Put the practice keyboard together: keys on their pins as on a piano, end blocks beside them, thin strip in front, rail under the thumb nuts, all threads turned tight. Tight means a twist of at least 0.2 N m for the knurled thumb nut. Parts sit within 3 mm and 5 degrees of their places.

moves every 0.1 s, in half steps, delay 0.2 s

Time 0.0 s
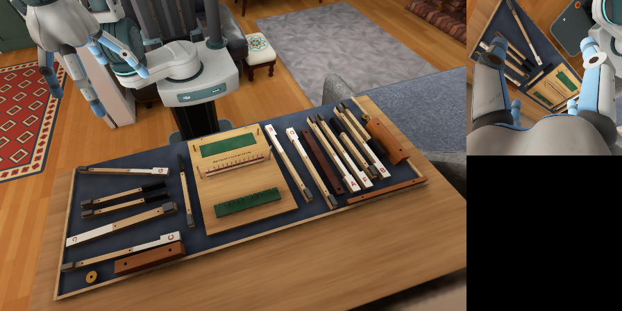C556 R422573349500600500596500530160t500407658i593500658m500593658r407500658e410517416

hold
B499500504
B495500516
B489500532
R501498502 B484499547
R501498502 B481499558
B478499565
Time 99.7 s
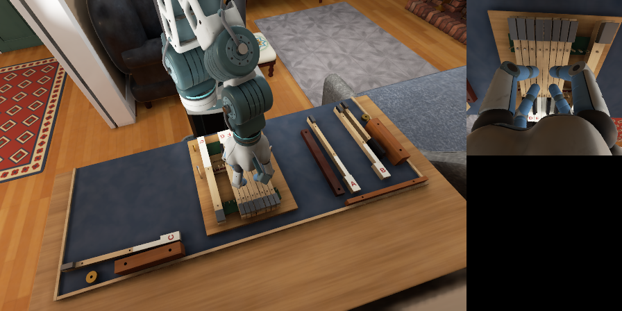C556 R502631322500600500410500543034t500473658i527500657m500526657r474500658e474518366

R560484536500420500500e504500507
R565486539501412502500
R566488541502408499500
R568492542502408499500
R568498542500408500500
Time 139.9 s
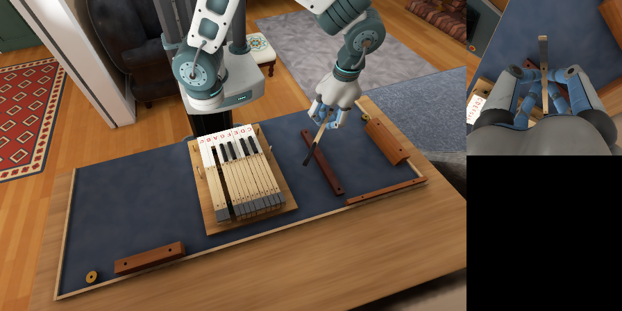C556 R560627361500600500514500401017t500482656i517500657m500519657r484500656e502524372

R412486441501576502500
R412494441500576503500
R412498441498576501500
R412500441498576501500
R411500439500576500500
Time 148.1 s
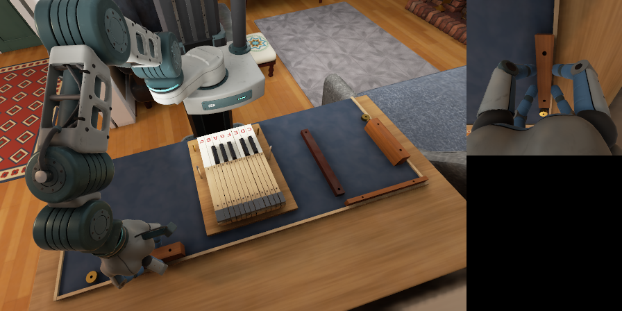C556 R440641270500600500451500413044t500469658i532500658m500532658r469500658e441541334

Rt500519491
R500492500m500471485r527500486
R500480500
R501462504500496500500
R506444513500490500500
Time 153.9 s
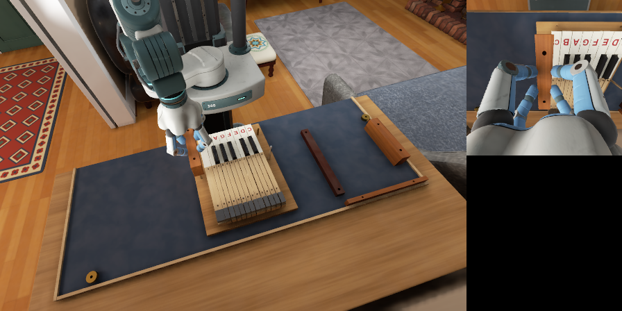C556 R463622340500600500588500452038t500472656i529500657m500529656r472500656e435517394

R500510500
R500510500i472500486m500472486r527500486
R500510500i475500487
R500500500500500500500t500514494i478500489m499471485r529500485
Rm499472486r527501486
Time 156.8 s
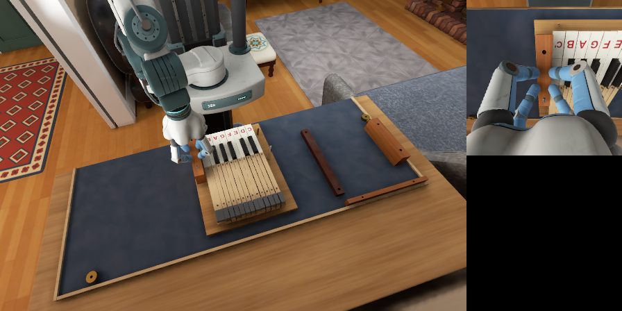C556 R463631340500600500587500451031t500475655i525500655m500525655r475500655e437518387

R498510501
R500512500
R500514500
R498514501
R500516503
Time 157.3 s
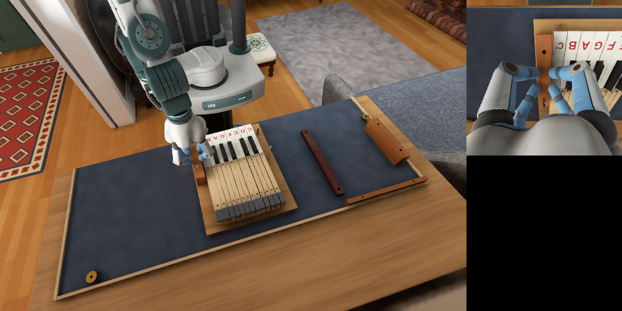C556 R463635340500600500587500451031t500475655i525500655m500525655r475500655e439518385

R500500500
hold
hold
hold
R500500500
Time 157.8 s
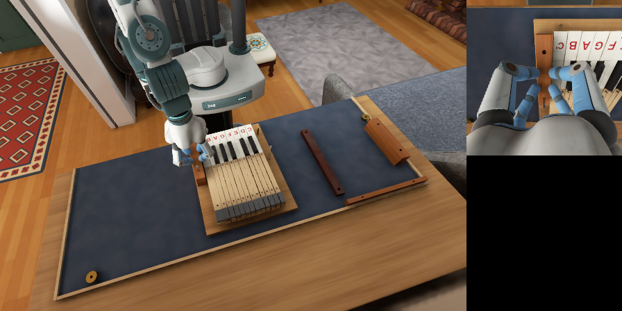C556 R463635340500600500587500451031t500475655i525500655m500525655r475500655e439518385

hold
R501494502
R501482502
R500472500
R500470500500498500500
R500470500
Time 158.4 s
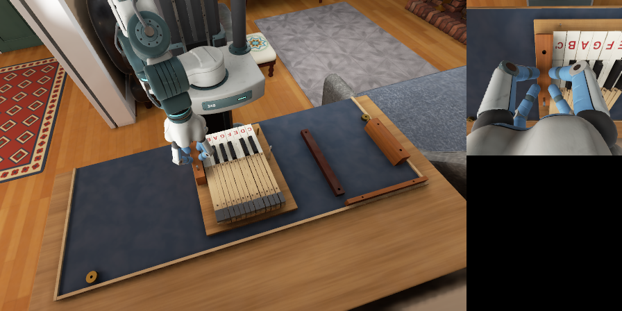C556 R463633340500600500587500451031t500475655i525500655m500525655r475500655e438518386

R500470500
R500470500
R500472500
R500472500
R500472500
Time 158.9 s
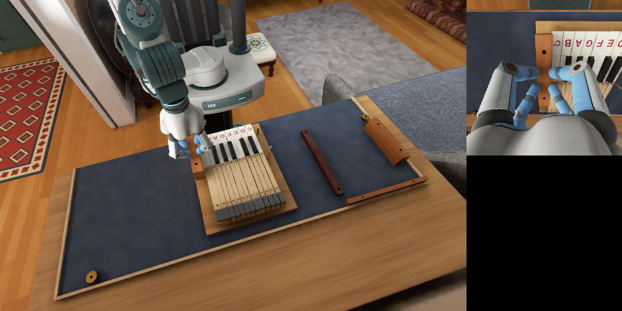C556 R463625340500600500587500452031t500475655i525500655m500525655r475500655e436517391

R500470500
R500470500
R500478500
hold
R502496499
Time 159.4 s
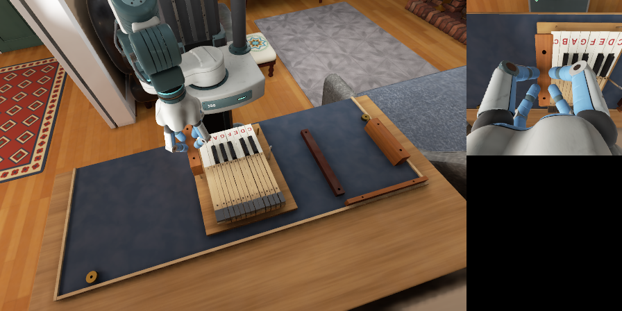C556 R463618340500600500588500452031t500475655i525500655m500525655r475500655e433517395

hold
hold
hold
R500486500
R499470498
R497452490500506500500
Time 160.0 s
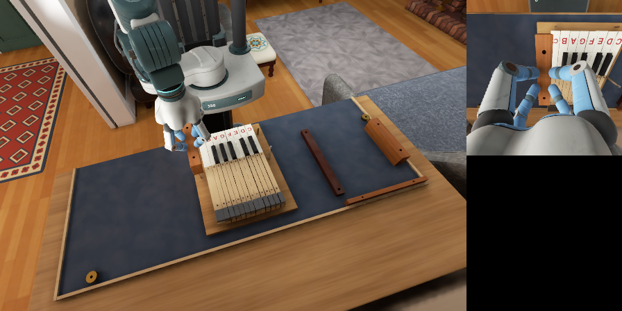C556 R463617340500600500588500452031t500475655i525500655m500525655r475500655e433517396

R493444477500516500500
R485460455500530500500
R478488437500540500500
R472510418500552500500
R469522405500560500500
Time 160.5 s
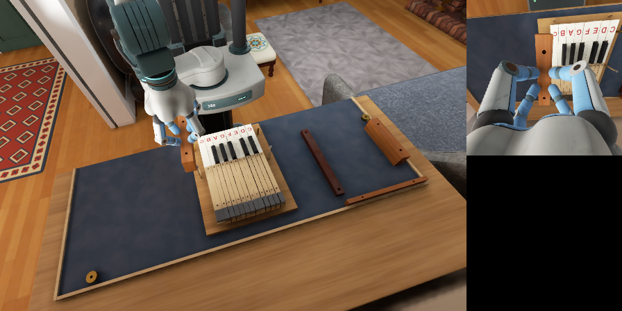C556 R461606335500600500582500442031t500475655i525500655m500525655r475500655e433517397

R467526400500566500500
R467528397498566501500
R467528400498566501500
R468532401498564501500
R468538401497564500500e503538411
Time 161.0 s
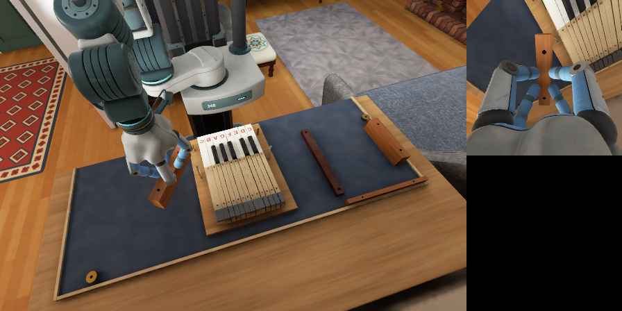C556 R453611311500600501541501409031t500475655i525500655m500525655r475500655e438519376

R468542401497564500500e500544411
R466542402498564501500e501546412
R469542405498560501500
R475542416497554500500
R478542432496544501500
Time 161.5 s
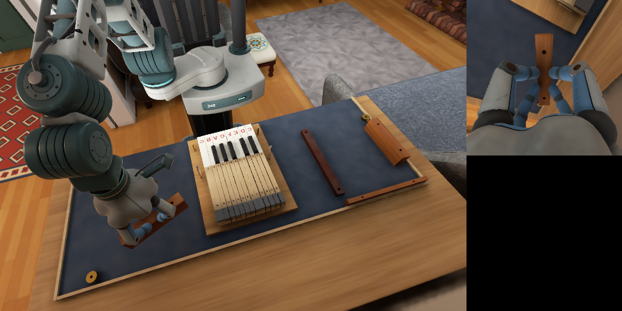C556 R444621286500600501484501401031t500475655i525500655m500525655r475500655e440529352

R485548455497528503500
R493554477498514501500
R499544493
R500526497
R503510500
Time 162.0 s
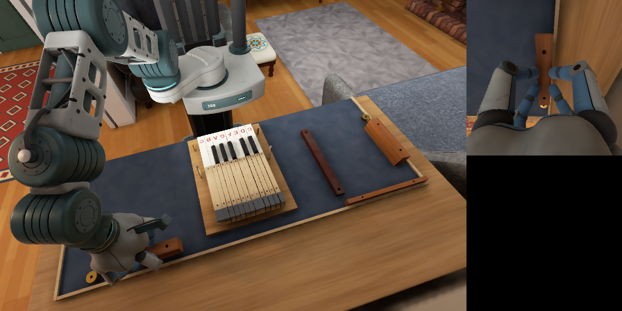C556 R440634271500600501452501412031t500475655i525500655m500525655r475500655e440540337

hold
R501500502
R498500501
hold
R500500500t500512495i479500490m500479490r520500490
Rt500504498i491500496m500491496r509500496
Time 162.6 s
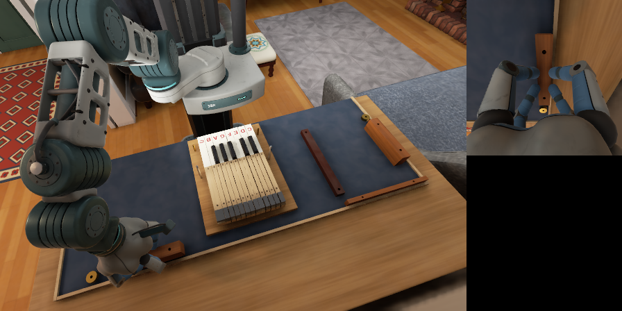C556 R440637270500600500452500412031t500475655i525500655m500525655r475500655e440541336

R500502500t500494502i505500501m500505501r495500501
Rt500490502i510500502m500510502r490500502
Rt500488503i512500503m500512503r488500503
Rt500494501i508500502m500508502r492500502
Rm500503501
R501498502t500498500i503500500m500502500r497500500
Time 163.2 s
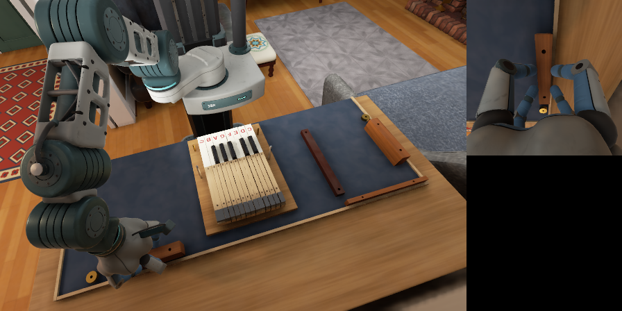C556 R439638270500600500452500412047t500466657i532500657m500533657r468500657e440541335

R500490500m500502500
R500482500500502500500
R500480500
R502484499
hold
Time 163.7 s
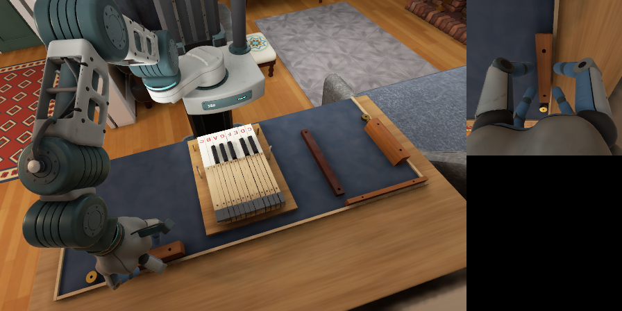C556 R439636270500600500452500412055t500462657i537500658m500537658r463500658e440541336

R500496500
hold
hold
hold
R498514501500498500500
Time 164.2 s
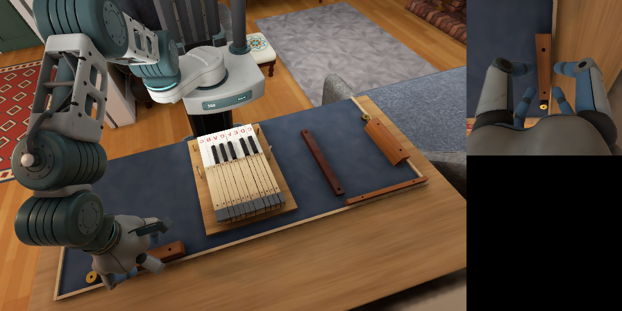C556 R440634270500600500451500413056t500462658i538500658m500537658r462500658e440540337

R497526500500496500500
R497530500
R500526500t500505500i494500500m500494500r505500500
R501520502
R500512500t500505500r505500500
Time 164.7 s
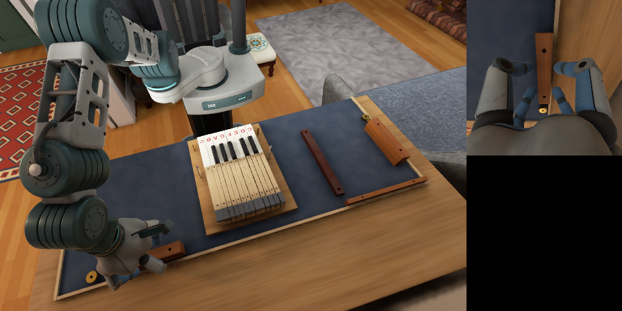C556 R439638270500600500453500412056t500462658i538500658m500537658r462500658e440541335

R500506500t500505500i494500500m500494500r505500500
Rt500505500i494500500m500498500r505500500
Rt500501500i499500500m500500499r502500500
Rt500507497i489500495m500488495r511500496
Rt500514494i478500490m500477490r522500490
Rt500519491i470500485m500470485r529500485
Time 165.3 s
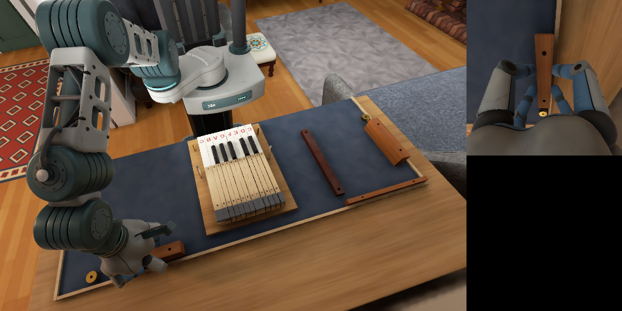C556 R439641271500600500453500412044t500469658i531500658m500532658r468500658e440542334

Rt500519491i470500485m500471485r529500485
R500490500i471500485
R500478500
R501462504500496500500
R505444515500490500500e496476529
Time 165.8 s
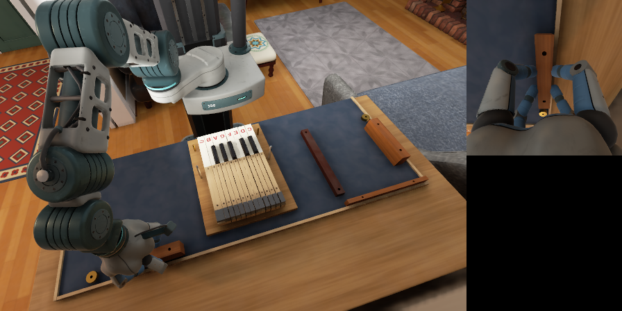C556 R439641271500600500453500412038t500471656i529500657m500529657r471500657e440542335

R511440535500478500500
R519446560500462500500
R529456580500450500500
R533458590500444500500
R531458595502440499500
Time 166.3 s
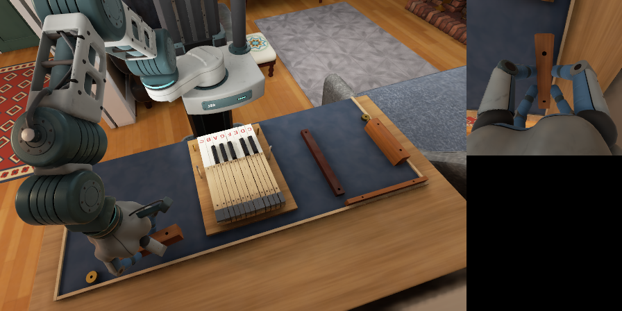C556 R441628277500600500467500405038t500471656i529500657m500529657r471500657e440534344

R531458595503438500500
R532460596503438500500
R534466598503438500500
R535470599502436499500
R535472599502436499500
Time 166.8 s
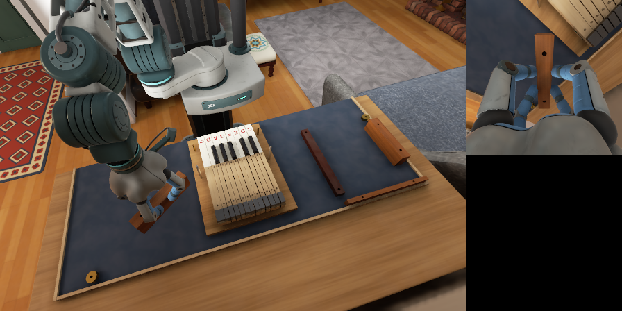C556 R450618301500600499520499402038t500471656i529500657m500529657r471500657e439522367

R534474598503438500500
R532474593503440500500
R529482583503446500500
R524494574503454500500
R520512557502464499500
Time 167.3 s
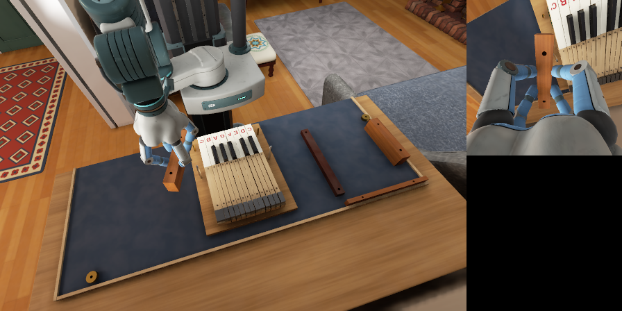C556 R458610326500600499569499428038t500471656i529500657m500529657r471500657e435517389

R514532538502474499500
R507538520503486500500
R504532507
R501518502500498500500
hold
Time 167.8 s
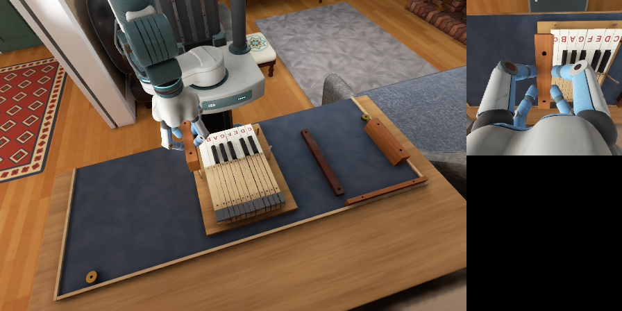C556 R462615340500600500587500451038t500471656i529500657m500529657r471500657e433517396

hold
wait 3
R501500502
R501502502
R501506502
R500508500
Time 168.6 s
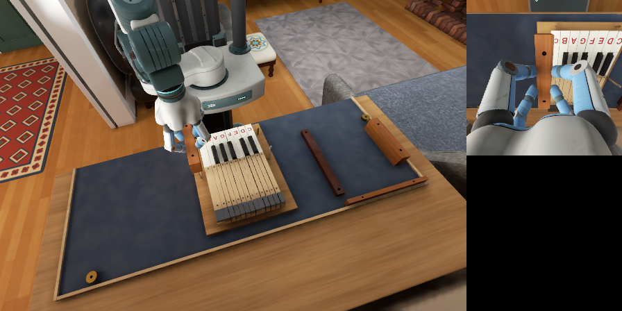C556 R463617340500600500587500451038t500471656i529500657m500529657r471500657e433517395

R502510499
R500510500
R500510500
R500510500
R500510500
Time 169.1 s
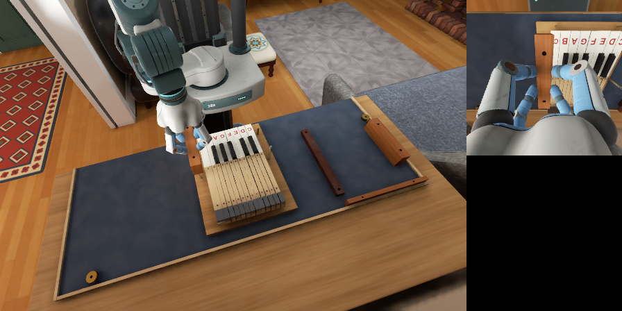C556 R463620340500600500587500451038t500471656i529500657m500529657r471500657e434517394

R500510500
R500510500
R500512500t500517493i471501484m501472486
R500512500
R500510500
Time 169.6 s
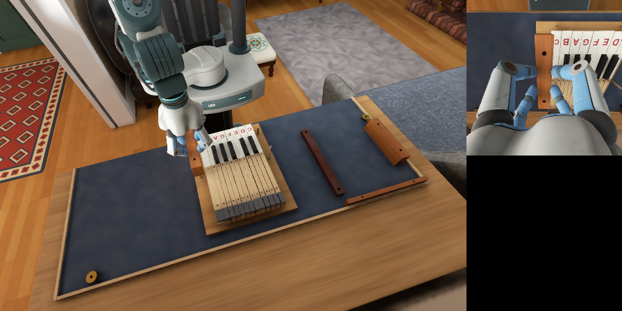C556 R463622340500600500587500451038t500471656i529500657m500529657r471500657e435517393

R500510500
R500510500
R500510500
R500510500
R500510500
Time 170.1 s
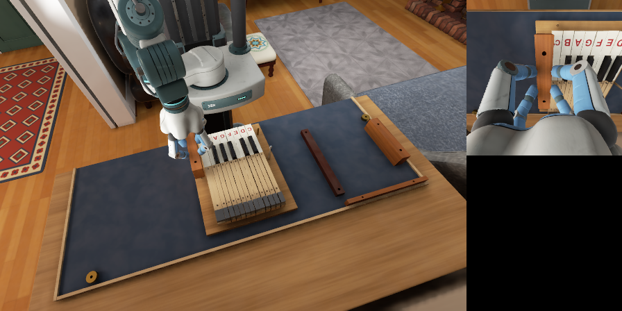C556 R463625340500600500587500451038t500471656i529500657m500529657r471500657e436517391

R500510500
R500510500
R500512500
R500512500
R500510500
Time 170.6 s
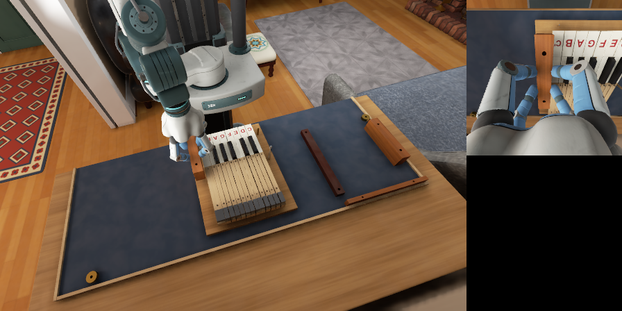C556 R463628340500600500587500451038t500471656i529500657m500529657r471500657e437517389

R500510500
R501510502
R500510500
R500510500
R500510500
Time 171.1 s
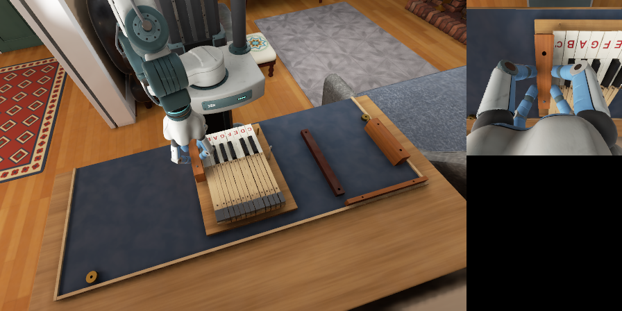C556 R463631340500600500587500451038t500471656i529500657m500529657r471500657e438517387

R500510500e500508494
R500510500e500508497
R501510502e503506495
R502510499e502504493
R500512500e505504493
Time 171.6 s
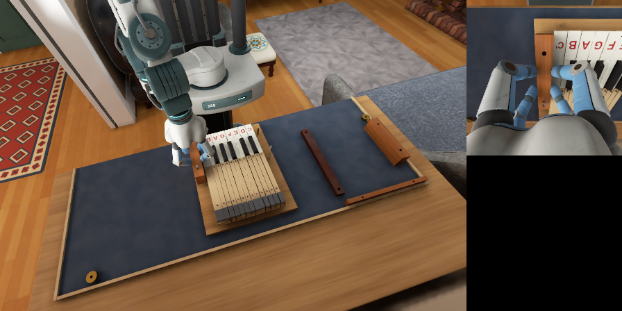C556 R463634340500600500587500451038t500471656i529500657m500529657r471500657e439518385

Re500502494
R500504500
hold
hold
hold
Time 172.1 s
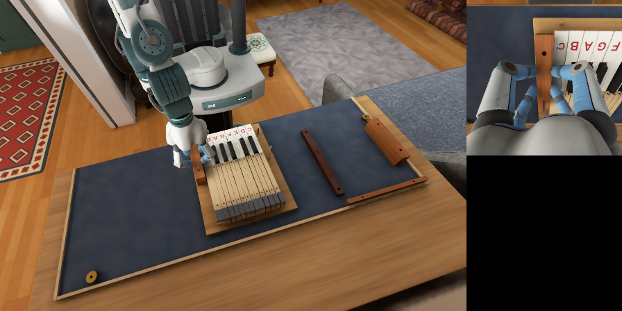C556 R463637340500600500587500451038t500471656i529500657m500529657r471500657e440519384

R500502500t500509497i484500493m501485494r515500494
Rt500499500i501500500m500499500r501500500
Rt500498500i502500500m500502500r498500500
Rt500497500i503500500m500503500r497500500
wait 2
Rm500501500
hold
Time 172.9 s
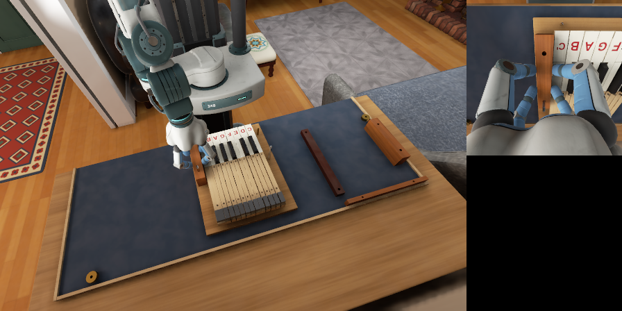C556 R463637340500600500587500451046t500467657i533500657m500533657r467500657e440519383

Rr499500500
Rr499500499
hold
Rr500500499
Rr501500500
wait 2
R501486502
R501470502
R508448501
R520436502t500497500i504500500m500503500r497500501
R548446504t500496500m500504500r496500501
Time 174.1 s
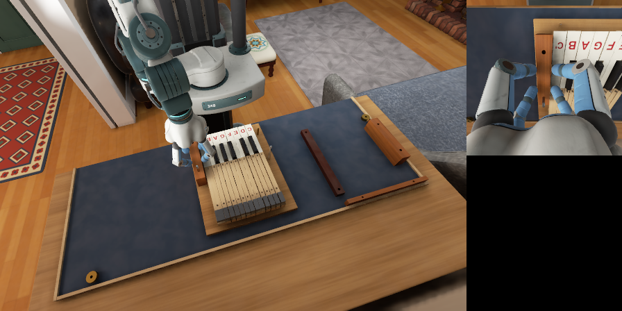C556 R463633340500600500587500451047t500467657i533500657m500533657r467500656e439518386

R577468507i504500500
R606488510r497500500
R624498512t500499500
R632502513m500501500r499500500
R635502513
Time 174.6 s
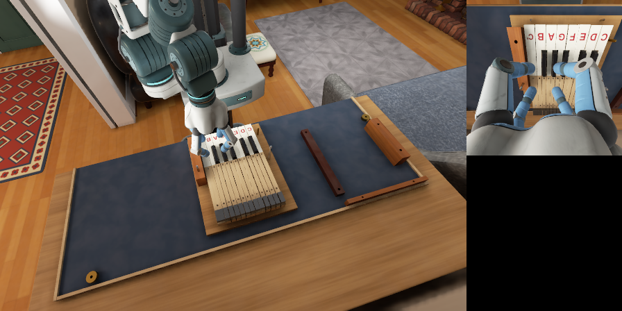C556 R481623342500600500587500451054t500463657i537500657m500537657r463500657e440517387

R635502513e580516461
R634502515500502497500
R631502514
R634502512
R634502512
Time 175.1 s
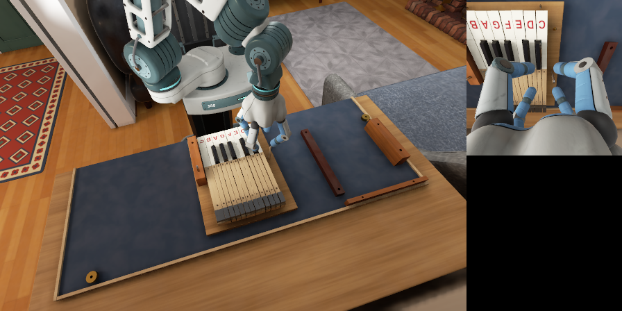C556 R516624346500600500587500450055t500463657i537500657m500537657r463500657e460520376

R632502513
R632502513
R634502512e603540485
R635502513
R632502513
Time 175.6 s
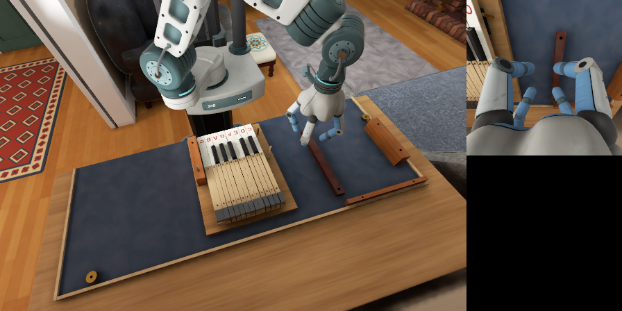C556 R551624349500600500587500450055t500463657i537500657m500537657r463500657e486527368

R635502513
R634502512
R632502513499502498500
R628504514
R615508512
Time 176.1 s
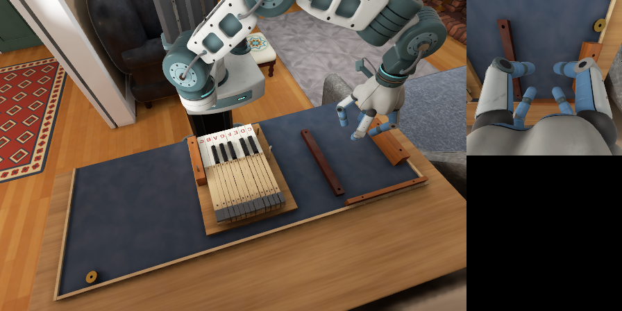C556 R586625352500600500587501450055t500463657i537500657m500537657r463500657e515538366

R597512509e584554509
R570526505
R542540503
R520538502
R506526498
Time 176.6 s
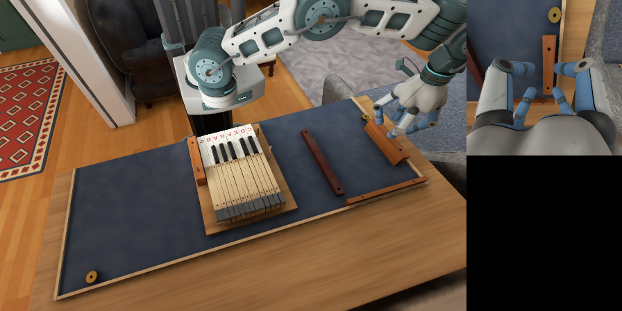C556 R611629355499600500586501450055t500463657i537500657m500537657r463500657e540552368

R500512500
R500504500
hold
hold
hold
